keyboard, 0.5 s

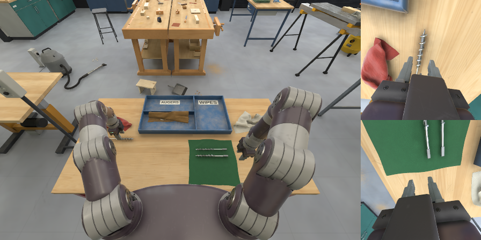R 345 762 339, 0 100 1, -1 -1 100, 36. L -400 813 501, 1 100 0, -2 0 -100, 42. Base. Head 0 52. Camera 1672, 0 79 61, 100 0 0

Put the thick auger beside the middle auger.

L> a3 f1 w1
